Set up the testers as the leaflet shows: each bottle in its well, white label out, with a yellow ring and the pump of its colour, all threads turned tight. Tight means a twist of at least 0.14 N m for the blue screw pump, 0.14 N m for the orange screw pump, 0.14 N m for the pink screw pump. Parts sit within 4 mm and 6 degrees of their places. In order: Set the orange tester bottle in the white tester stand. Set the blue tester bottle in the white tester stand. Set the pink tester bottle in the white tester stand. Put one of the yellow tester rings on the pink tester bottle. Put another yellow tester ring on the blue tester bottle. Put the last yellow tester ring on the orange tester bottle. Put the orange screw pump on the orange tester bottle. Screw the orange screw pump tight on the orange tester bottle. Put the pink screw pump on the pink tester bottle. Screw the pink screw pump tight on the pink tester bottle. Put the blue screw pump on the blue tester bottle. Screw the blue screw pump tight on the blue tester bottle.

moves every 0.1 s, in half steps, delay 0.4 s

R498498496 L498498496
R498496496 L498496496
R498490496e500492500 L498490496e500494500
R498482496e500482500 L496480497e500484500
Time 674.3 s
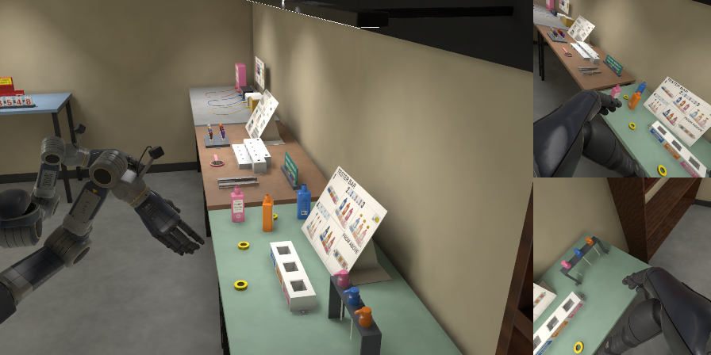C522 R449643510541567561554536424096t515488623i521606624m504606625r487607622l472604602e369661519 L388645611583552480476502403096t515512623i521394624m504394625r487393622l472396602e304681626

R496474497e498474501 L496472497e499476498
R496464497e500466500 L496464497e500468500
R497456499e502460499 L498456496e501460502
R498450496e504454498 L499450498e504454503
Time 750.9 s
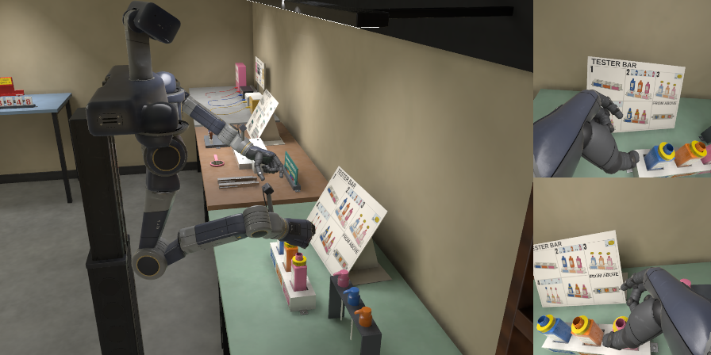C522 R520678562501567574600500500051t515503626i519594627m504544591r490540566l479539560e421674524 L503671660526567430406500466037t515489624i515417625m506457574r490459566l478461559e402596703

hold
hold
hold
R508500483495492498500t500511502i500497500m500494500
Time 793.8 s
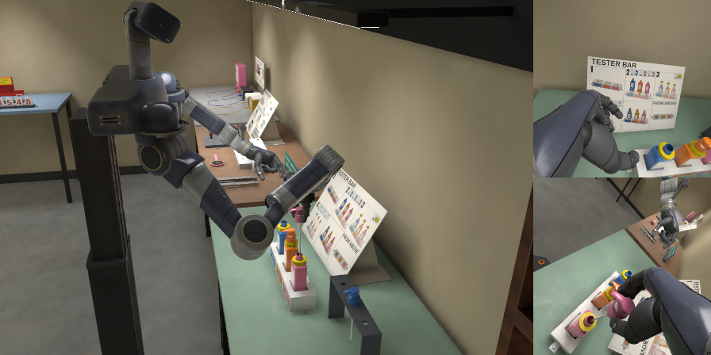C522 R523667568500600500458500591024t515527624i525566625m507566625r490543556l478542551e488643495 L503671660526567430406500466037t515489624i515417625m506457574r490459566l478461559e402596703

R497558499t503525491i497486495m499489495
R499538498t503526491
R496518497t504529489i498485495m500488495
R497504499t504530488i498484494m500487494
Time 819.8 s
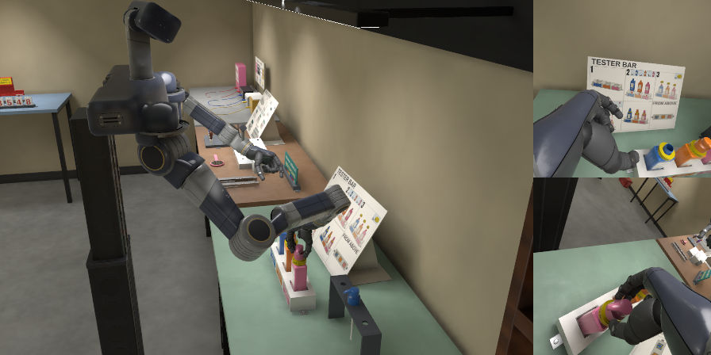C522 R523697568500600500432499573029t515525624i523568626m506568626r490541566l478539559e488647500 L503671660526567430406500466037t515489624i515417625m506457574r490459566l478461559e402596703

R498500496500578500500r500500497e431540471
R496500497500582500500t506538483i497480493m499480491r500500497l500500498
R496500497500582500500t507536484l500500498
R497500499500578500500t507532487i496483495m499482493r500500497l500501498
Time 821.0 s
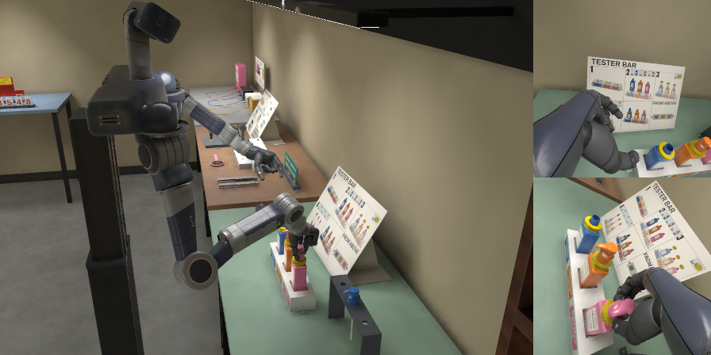C522 R523698568500600501553499585023t510527623i524564625m507566625r490541558l479541553e453668498 L503671660526567430406500466037t515489624i515417625m506457574r490459566l478461559e402596703

Rt512522493i498490497m499488495
Rt509518495i498492497m499490496
Rt503506499i499497499m500497499
R499496498500500500500t499499500i500501500m500501500
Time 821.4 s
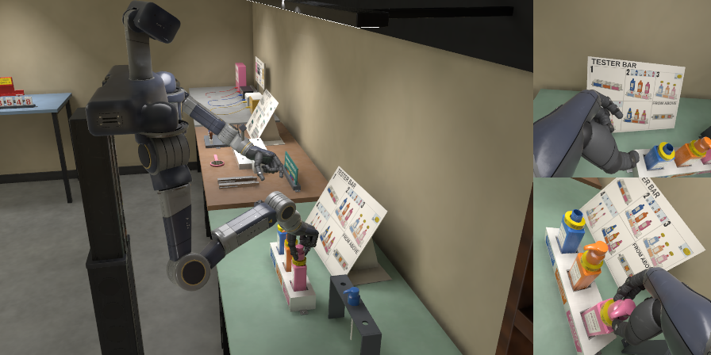C522 R523698568500600501565499576024t511526624i524564625m507566625r490542556l478542551e449670502 L503671660526567430406500466037t515489624i515417625m506457574r490459566l478461559e402596703

R499480498t500498500i500502500m500502500
R500460496t500497500i500503500m500503500
R506438484500496500500t500496500i500504500m500504500
R515426466500490500500t502489500i499513500m500511500r500498504l501498503
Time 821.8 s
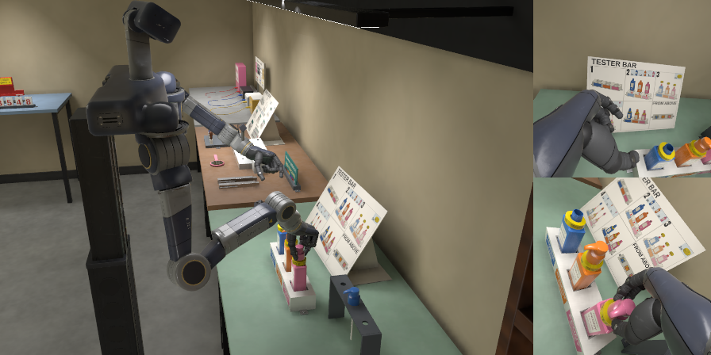C522 R523698568500600501565499576024t511526624i525564625m507566625r490543556l478542551e449670502 L503671660526567430406500466037t515489624i515417625m506457574r490459566l478461559e402596703

R530438442500480500500t503491500r500499504l500499503
R542458421500472500500t503494500r500498507l500499504
R549472411501470502500l500499502
R550482408501468502500t501500500r500499504l501497504e536452454
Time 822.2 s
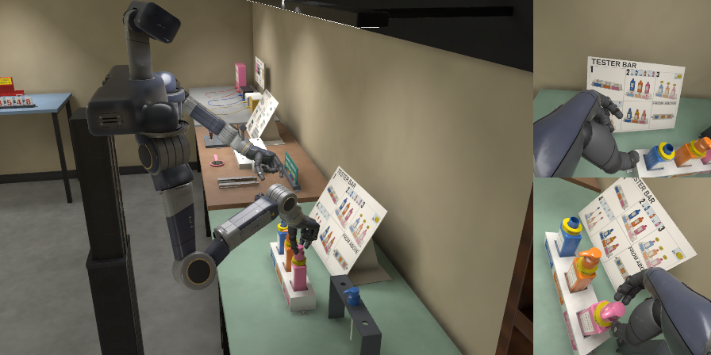C522 R524690567500600500564500577031t511523624i525568625m507570625r490543556l478542551e454667499 L503671660526567430406500466037t515489624i515417625m506457574r490459566l478461559e402596703

R550492408500468500500r500500502l501498503e534452460
R552498407500470500500r500500502l500500504
R551504410500470500500l500500501
R549508411500470500500r500500501l500500501
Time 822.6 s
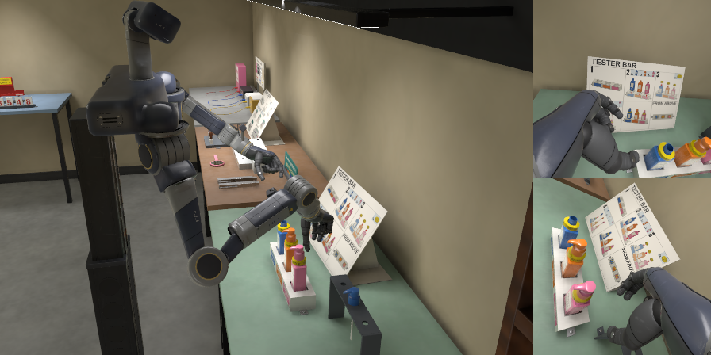C522 R532680552500600500549500587050t514514624i524579625m507579625r490540563l478541555e463659489 L503671660526567430406500466037t515489624i515417625m506457574r490459566l478461559e402596703

R550516413499470498500
R546520419499472498500
R533518438500480500500
R521514459500486500500
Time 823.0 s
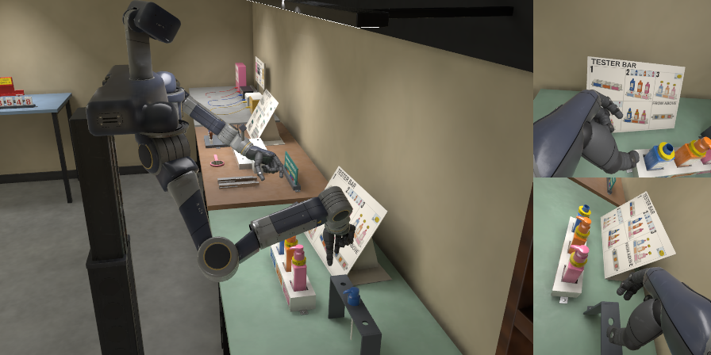C522 R544679532499600500527500596050t514514624i524579625m507579625r490540565l478539559e471649482 L503671660526567430406500466037t515489624i515417625m506457574r490459566l478461559e402596703

R508508479
R499502494499498498500
hold
hold
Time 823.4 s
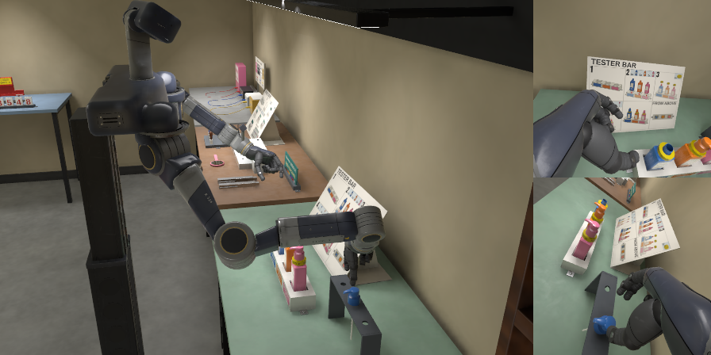C522 R554683515499600501507499600050t514514624i524579625m507579625r490540566l478539559e481640482 L503671660526567430406500466037t515489624i515417625m506457574r490459566l478461559e402596703

hold
hold
hold
R498500501
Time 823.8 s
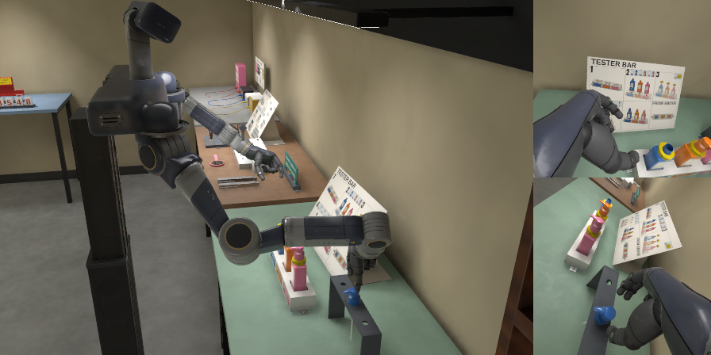C522 R555684512500600501504499600050t514514624i524579625m507579625r490540566l478539559e482638482 L503671660526567430406500466037t515489624i515417625m506457574r490459566l478461559e402596703

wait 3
R497514499498500501500
R498532501
R498548501e502508508
R498554501e502508508
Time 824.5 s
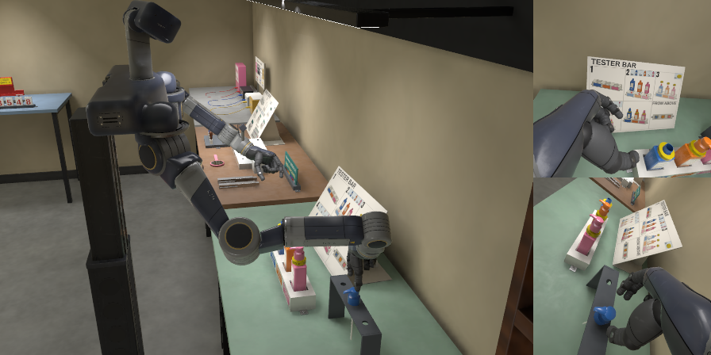C522 R555684513500600501504499600050t514514624i524579625m507579625r490540566l478539559e482638483 L503671660526567430406500466037t515489624i515417625m506457574r490459566l478461559e402596703

R497546499
R497532499
R497516499
hold
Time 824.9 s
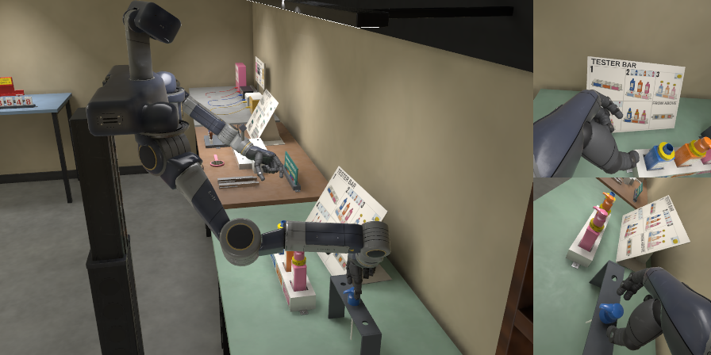C522 R555692513499600500504500600050t514514624i524579625m507579625r490540566l478539559e482640484 L503671660526567430406500466037t515489624i515417625m506457574r490459566l478461559e402596703

hold
hold
hold
hold
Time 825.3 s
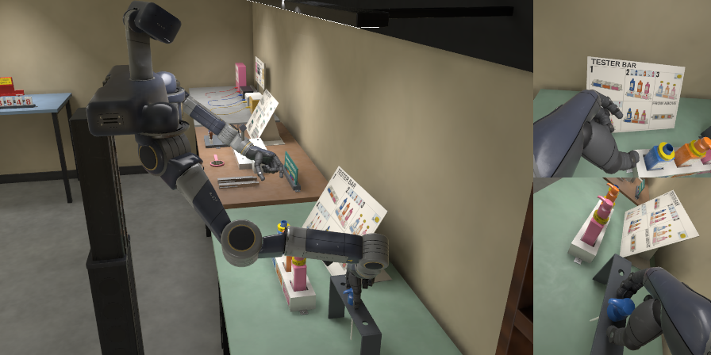C522 R555699513499600500504500600050t514514624i524579625m507579625r490540566l478539559e483641485 L503671660526567430406500466037t515489624i515417625m506457574r490459566l478461559e402596703

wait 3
Rt501508500i500492500m500491500
R497498499t501512500i500488500m500488500
Rt501512500i500488500m500488500
Rt500509500i500495500m500494499
Rt500498500i500496500m500496499
Rt500506498i499497499m499495498
Rt502523492i498488496m499487495r500501498l501501498
Rt504540483i498482493m499482492r500500497
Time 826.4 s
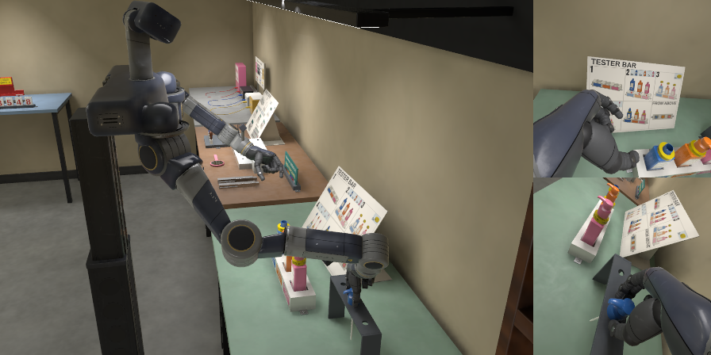C522 R555698513500600500504500600033t515523624i524570625m507570626r490540566l478539559e482641485 L503671660526567430406500466037t515489624i515417625m506457574r490459566l478461559e402596703

R497488499t505541481i498480493m499480491r500500497l501501497
R497468499t505541481i497479493m499479491r500500497
R498442501t504534486i497483494m499481492r500500497l500500498
R498418501t503526490i497486495m500485494r500500497l500500498
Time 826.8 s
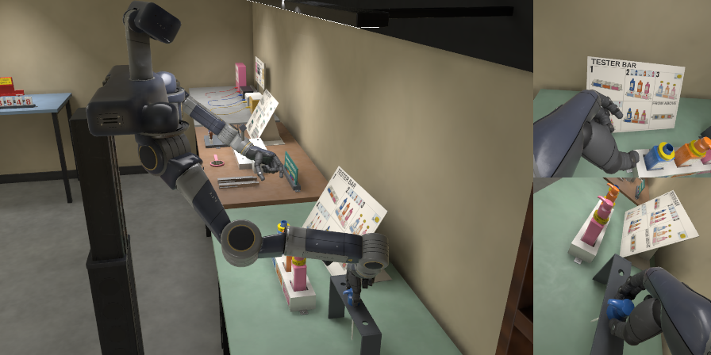C522 R555698513500600500504500600025t515526624i523565625m506566625r490540565l479539559e482641485 L503671660526567430406500466037t515489624i515417625m506457574r490459566l478461559e402596703

R497400499t502522493i498489496m501488495r500500497l500500498
R497394499t501518495i498491498m501491497l500501498e510460480
R496394502t501515496i499492498m501492497r500501497l500501498e514456482
R495394504t500514496i499493498m500493497l500501498e516456488
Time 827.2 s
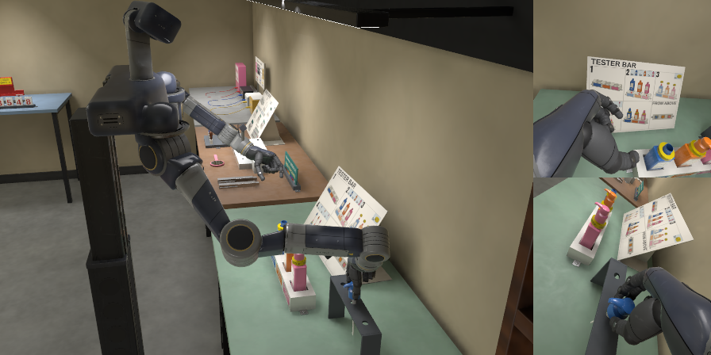C522 R555692513500600500504500600022t515528623i524565625m505565625r490540561l479540556e482640484 L503671660526567430406500466037t515489624i515417625m506457574r490459566l478461559e402596703

R489406523500498500500l500501498e515468495
R478428552t501518495i498492498m500491497r500501499e509486500
R467452580t502526491i498488496m500487495e506504508
R462472593t503530489i498486495m500485494r499502499e504514514
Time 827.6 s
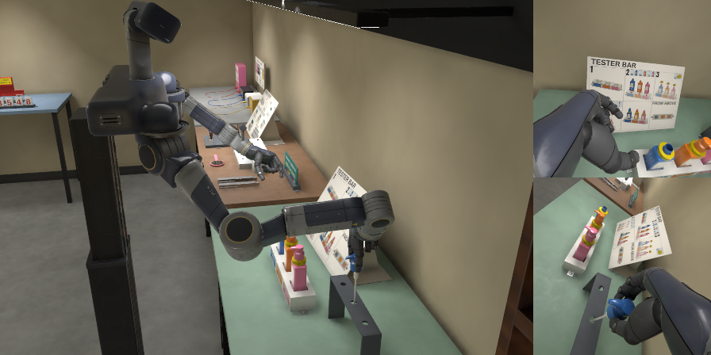C522 R555669513500600500504500600024t515526624i524565625m506565625r490540558l479541553e484633479 L503671660526567430406500466037t515489624i515417625m506457574r490459566l478461559e402596703

R460484598t503531488i498485495m500484493e507516519
R459490596e508518523
R459494596t503530489e512514525
R459494596t503528490i498487496m499485494e515512528
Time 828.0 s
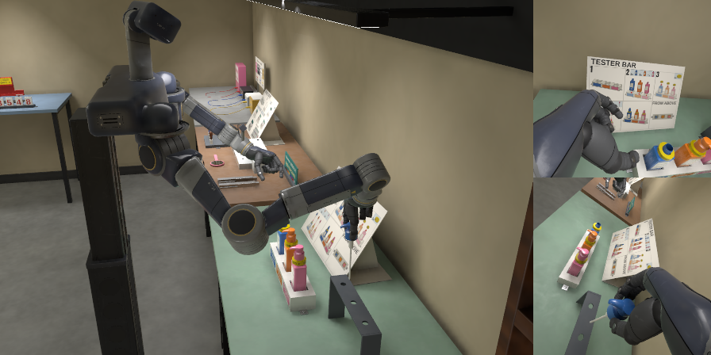C522 R551653523500600499503501600024t515527624i523565625m506565625r490542557l478542551e486629479 L503671660526567430406500466037t515489624i515417625m506457574r490459566l478461559e402596703

R459496596t503525491i498488496m499487494e519508531
R459498596t503523493i498490497m499488496
R460498598502498499500t503521494m499489496
R459500596t502519494i498491497m499490496
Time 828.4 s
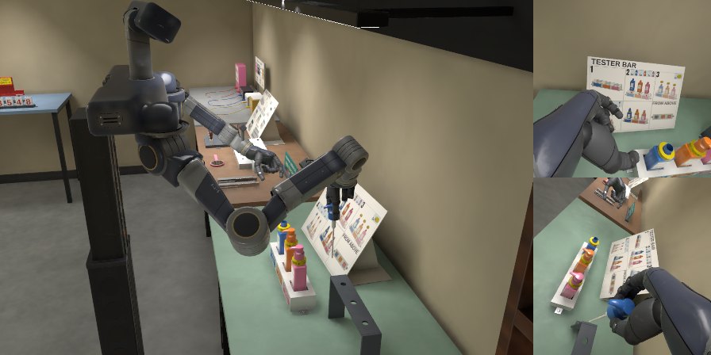C522 R543650545500600499503501600023t515527624i524564625m507565625r490543556l478542551e487633483 L503671660526567430406500466037t515489624i515417625m506457574r490459566l478461559e402596703

R459502596e526498545
R459502596t502515496i499493498m500492497e527494549
R459504596t502517496i499492498m500491497e527494553
R458508595t502522493i498489497m500489495
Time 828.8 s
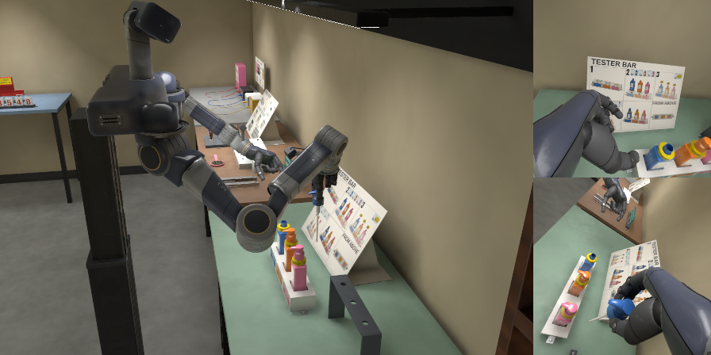C522 R535650567500600499503501600024t515527624i524565625m507565625r490543556l478542551e492634491 L503671660526567430406500466037t515489624i515417625m506457574r490459566l478461559e402596703

R460510594t502524492m499488495
R460512594500498500500t502525491i498488496
R462516593t502526491i498487496m499487495
R462520589t502527490m500486494e511494566
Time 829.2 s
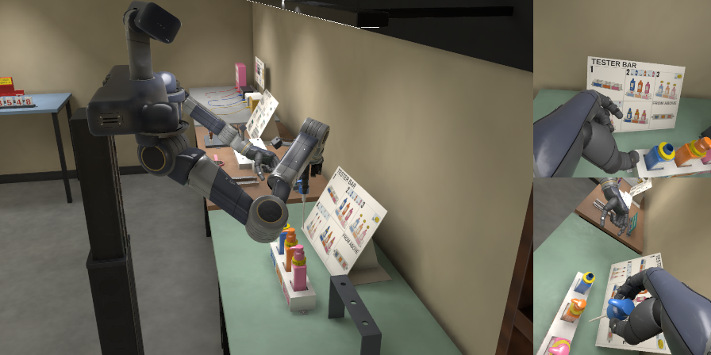C522 R526651589500600499502501600024t515526624i524565625m506565625r490543556l478542551e498634502 L503671660526567430406500466037t515489624i515417625m506457574r490459566l478461559e402596703

R467524571i498486495e506496550
R478526543t502526491i498487496
R489522519t502525491m500487495
Rt502521493i498489497m500489496
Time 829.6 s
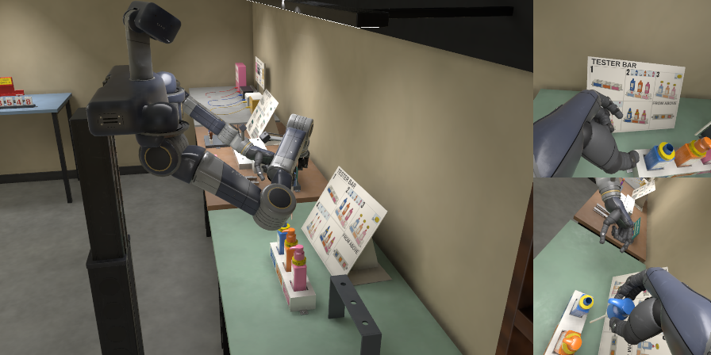C522 R519653608500600499501501600023t516527624i524565625m506565625r490543556l478542551e502633517 L503671660526567430406500466037t515489624i515417625m506457574r490459566l478461559e402596703

R498500496t501515496i498492498m500492497
Rt501514496i499493498
Rm500493497
R499506498t501513497i499493498
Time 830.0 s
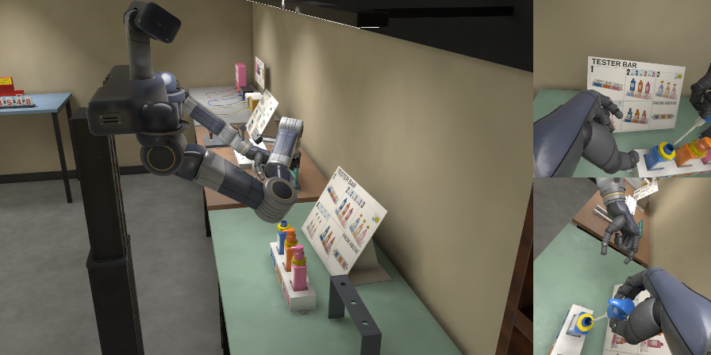C522 R513659623500600499501501600023t515527624i524565625m506565625r490543556l478542551e502633525 L503671660526567430406500466037t515489624i515417625m506457574r490459566l478461559e402596703

R499520498502500499500t501516496i498492498m500491497
R501536497t501520494i498490497m500490496
R500548496t501521493
R498564496
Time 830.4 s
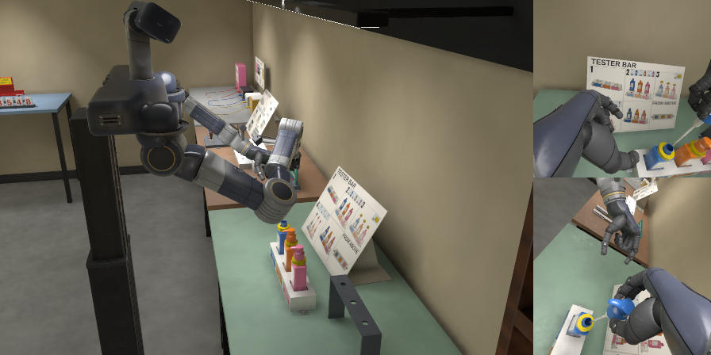C522 R513660622500600499501501600024t515526624i524565625m506566625r490543556l478542551e502634525 L503671660526567430406500466037t515489624i515417625m506457574r490459566l478461559e402596703

R498578496t502521494
R499584498m500489496e477534493
R497584499e478530495
R496570497t502522493i498489497e481526498
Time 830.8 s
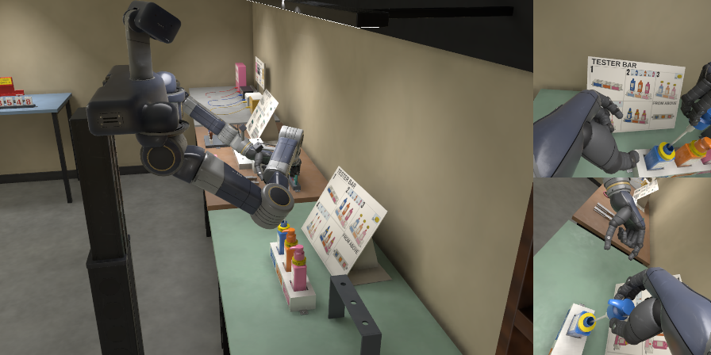C522 R513667623500600500501500600024t515526624i524565625m506565625r490543556l478542551e500638524 L503671660526567430406500466037t515489624i515417625m506457574r490459566l478461559e402596703

R498550496e485518501
R498528496t503523492i498489496m499488495e491510500
Rt503523493
Rt503522493
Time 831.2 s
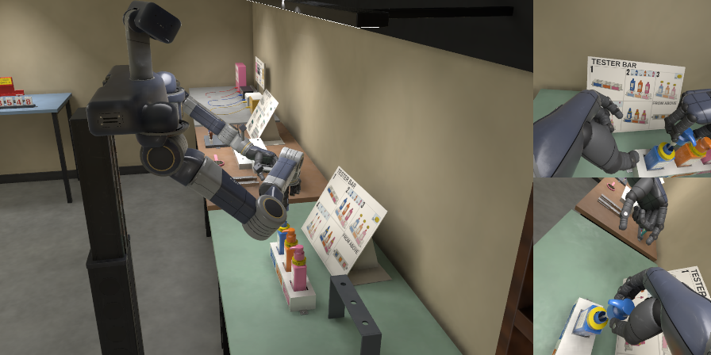C522 R513685623500600500501500600024t515527624i524565625m507566625r490543556l478542551e495645523 L503671660526567430406500466037t515489624i515417625m506457574r490459566l478461559e402596703

R499498498t502519495i499491498m500490497
hold
R499502498500502500500i499491497
R498510496t501518495
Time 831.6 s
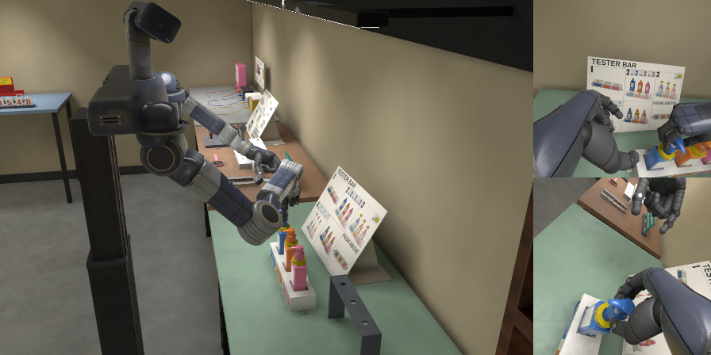C522 R513693623500600500501500600024t515527624i523565625m506565625r490543556l478542551e493648523 L503671660526567430406500466037t515489624i515417625m506457574r490459566l478461559e402596703

R498516496
R498516496t501516495i498492498m500492496
R496512497
hold
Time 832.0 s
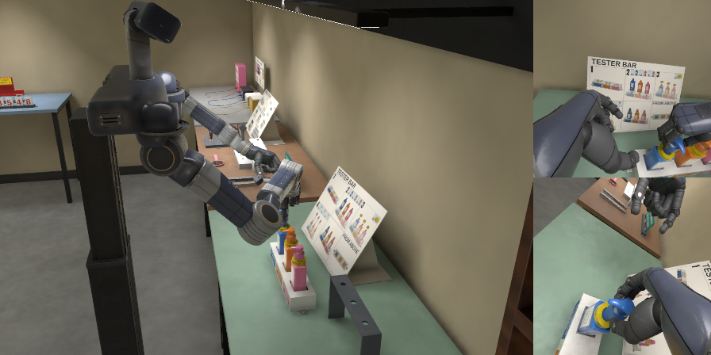C522 R514693623500600500502500600024t515527624i524565625m506566626r490543556l478542551e492648523 L503671660526567430406500466037t515489624i515417625m506457574r490459566l478461559e402596703

Rt502520494i499491497m499490496
Rt503527491i498487496m499487495
Rt503531488i498485495m499485494
R499500498500516500500t504535486i497483494m500483493
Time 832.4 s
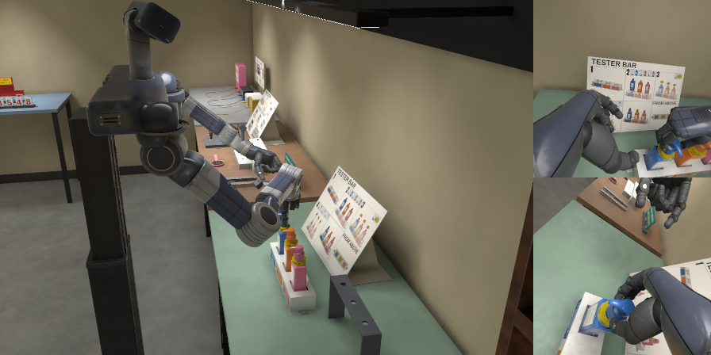C522 R513696623500600500502500600024t515526624i524565625m507565625r490543556l478542551e491650523 L503671660526567430406500466037t515489624i515417625m506457574r490459566l478461559e402596703

R499500498500542500500t504534486
R496502497500564500500t504532487i497484494m500484493
R496502497500580500500t504530489i498486495m499485494
R499502498500590500500t503525491i498488496m499487495
R497502499500596500500t503523493i498489497m499488496
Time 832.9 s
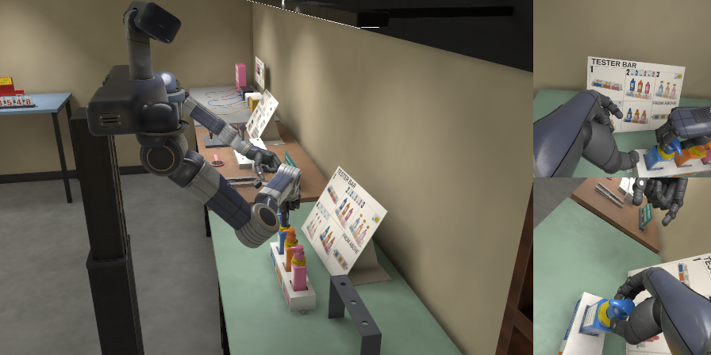C522 R514696623500600500511500599023t515527624i524565625m507565625r490543556l478542551e491650522 L503671660526567430406500466037t515489624i515417625m506457574r490459566l478461559e402596703

R499502498499600498500t503521493i498490497m499490496e480514560
R499502498499600498500t503519494i499491497
R499502498500600500500t503518495m500491497
R499502498500600500500t503521494m500490496e497480592
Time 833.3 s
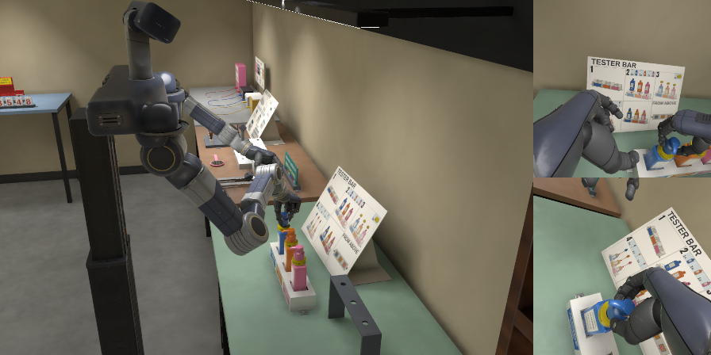C522 R513697622499600500566500575023t514527624i524565625m507565625r490543556l478542551e484657524 L503671660526567430406500466037t515489624i515417625m506457574r490459566l478461559e402596703

R499502498497602499500t504527491i498488496m500487495
R499502498497602499500t504529490i498487496m500486495
R497500499500592500500t505531489
R496500497500574500500
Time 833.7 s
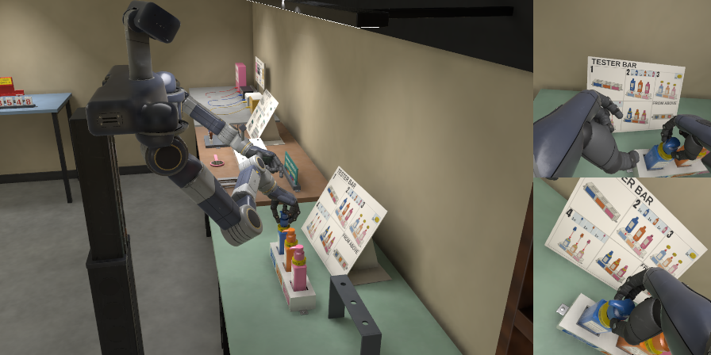C522 R514697623499600501600501510024t514526624i524564625m506565625r490543556l478542551e480659539 L503671660526567430406500466037t515489624i515417625m506457574r490459566l478461559e402596703

R496502497500550500500t505529489i497487496
R496502497500524500500t505526491i497488496m499486495
Rt505523492i497489496m499487495
Rt504521493i498489497m499488495
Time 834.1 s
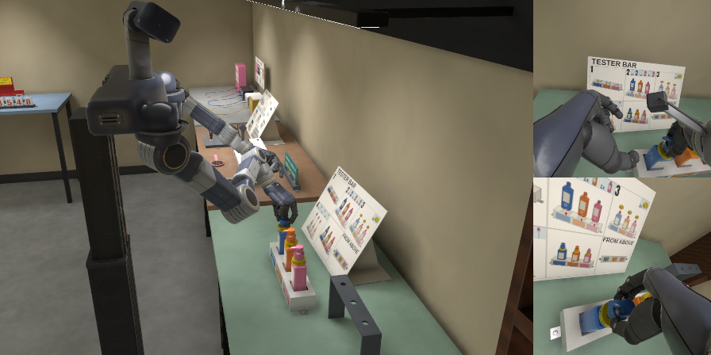C522 R514697623500600501582500443023t514527624i525564625m507566625r490543556l478542551e478652559 L503671660526567430406500466037t515489624i515417625m506457574r490459566l478461559e402596703

Rt503520494i498490497m499489496
Rt502513497i499494499m500494498
R499500498t500502500i500499500m500499500
R499492498500494500500t500499500i500501500m501501500
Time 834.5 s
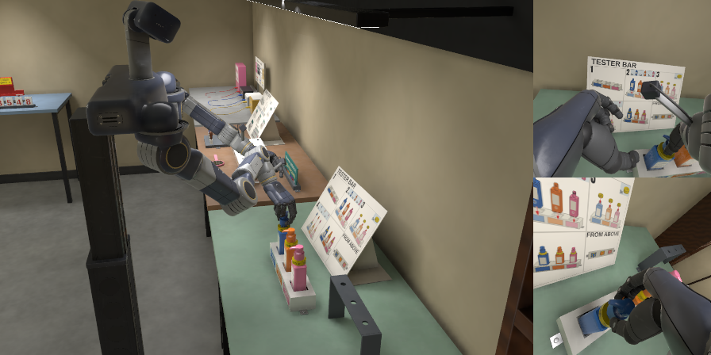C522 R514697622500600500572500430023t515527624i524565625m507566625r490543556l478542551e477649565 L503671660526567430406500466037t515489624i515417625m506457574r490459566l478461559e402596703

R499468498500484500500t500498500i500503500m500503500
R499452498500464500500t500498500i500504500m500504500e524502471
R498458496503434501500t500495500i500506500m500506500r500499501l500499501
R499476494501412502500t500488500i500513500m500513500r500499502l500500503
R497488495500402500500i500510500m500511500r500498506l500499503
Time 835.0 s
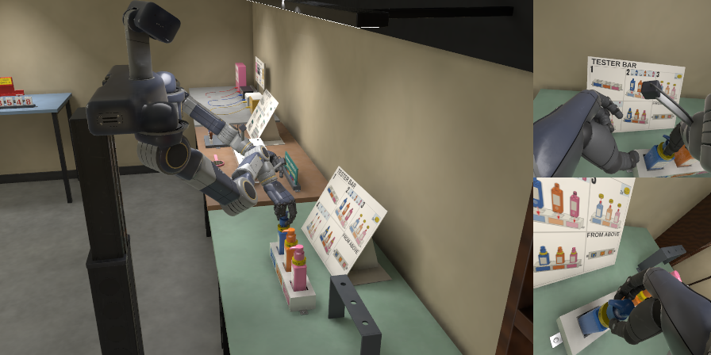C522 R514697622500600500572500431026t515525624i524566625m506566626r490543556l478542551e477649565 L503671660526567430406500466037t515489624i515417625m506457574r490459566l478461559e402596703

R498496496500398500500t500493500i500507500r500499504l501498506e514524407
R496500497500396500500t500498500m500502500r501498504
R497500499502396499500r500499503l500500503e508510413
R497500499502396499500r500499503l500500502
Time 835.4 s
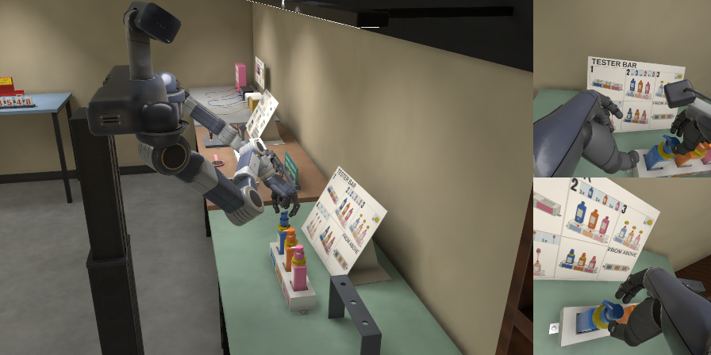C522 R514688623499600500596501471040t515519624i524574625m507574626r490542557l478541552e482653553 L503671660526567430406500466037t515489624i515417625m506457574r490459566l478461559e402596703

R498500496500398500500
R498498496501400502500r500500502e531472452
R501498497503402501500l501500501
R503498496503404501500r500501501
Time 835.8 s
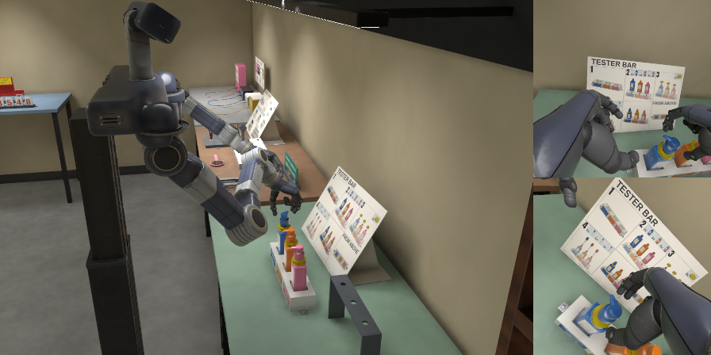C522 R514688622500600500588500547054t515513624i524581625m506581626r490540563l478539558e484657533 L503671660526567430406500466037t515489624i515417625m506457574r490459566l478461559e402596703

R501500497501406502500r500501501
R502498499501404502500
R500496500501402502500
R500496500501400502500
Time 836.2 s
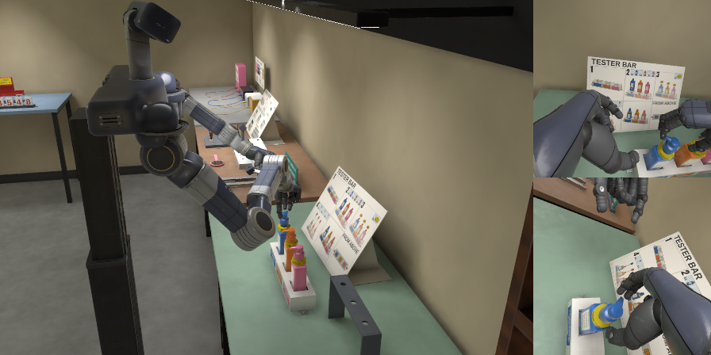C522 R513688622501600500531500595054t515513624i524581625m506581626r490539565l478539559e489652523 L503671660526567430406500466037t515489624i515417625m506457574r490459566l478461559e402596703

R499498498501400502500
R497496499503414501500
R497496499502434499500
R498498496502462499500
